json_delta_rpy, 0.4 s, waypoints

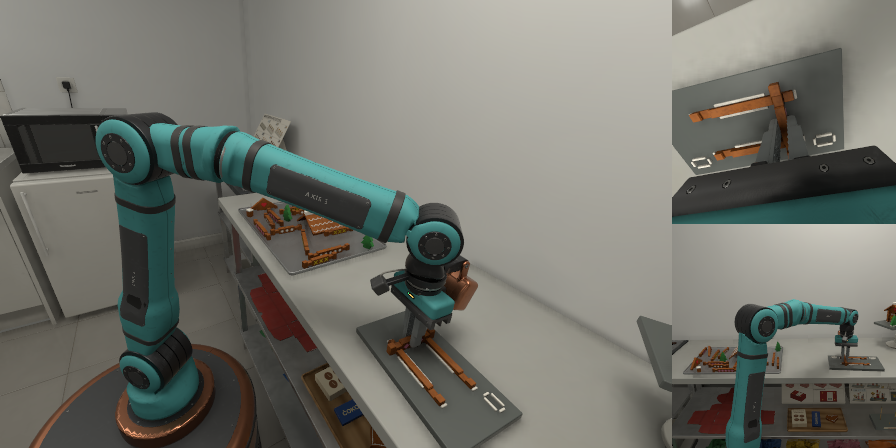R 318 -602 36, 0 0 -100, 42 91 0, 11. Camera -132 -738 473, 73 54 -42, 62 -79 5

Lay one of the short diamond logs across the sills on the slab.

{"arm": {"position": {"x": -0.9, "y": -0.2, "z": -1.5}, "rotation": {"roll": 0.0, "pitch": 0.1, "yaw": -0.1}, "grip": 0.22}}
